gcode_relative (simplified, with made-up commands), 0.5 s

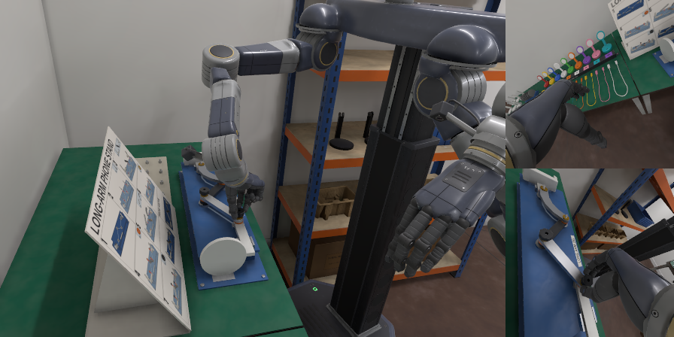R 409 -24 98, -1 0 -100, -83 -56 0, 23, tips 15 27 125, 24 64 126, 6 65 126, -10 40 66, -22 39 60. L 337 399 279, 0 0 -100, -100 0 0, 96, tips 15 12 123, 21 -106 124, 4 -106 125, -13 -107 122, -28 -104 102. Base. Camera 781 629 613, -47 -75 -47, -87 50 6

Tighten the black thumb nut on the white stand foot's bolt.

T1 G91 G1 X-0.1 Y0.1 Z-0.4 A0.0 B-0.4 C-17.8 S5.5
T1 M100 (thumb) 1.1 13.2 -5.2
T1 M100 (index) -1.2 -4.1 -2.4
T1 M100 (middle) 0.0 -4.4 -2.9
T1 M100 (ring) 0.0 0.0 -3.0
T1 M100 (little) 0.8 0.0 -3.1
